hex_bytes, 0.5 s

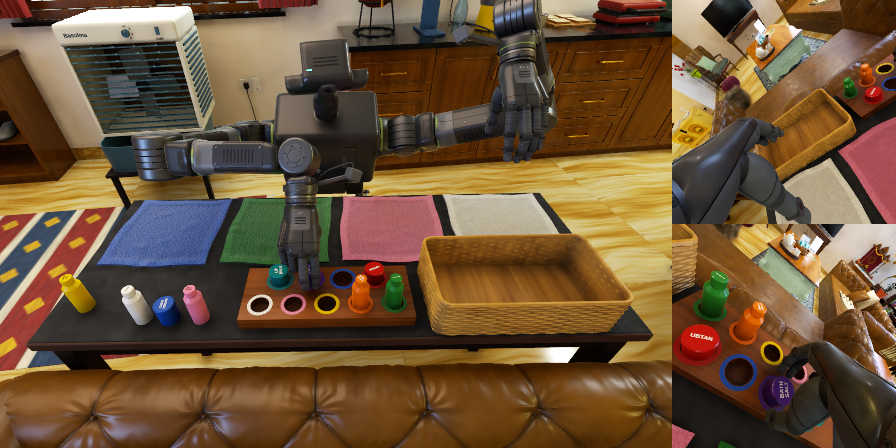R -58 516 480, 0 100 0, 0 0 -100, 52, tips 15 13 125, 24 80 125, 6 80 125, -10 40 66, -21 39 59. L 312 313 625, 0 100 0, -1 0 100, 96, tips 15 12 123, 21 -106 124, 4 -106 125, -13 -107 122, -28 -104 102. Base. Camera 572, -1 64 77, 100 2 0

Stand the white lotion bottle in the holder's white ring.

808800680800800800755800800800800800800800800800800800800800800800800800800800800800000800800800800800800800800800800800800800800800800800800
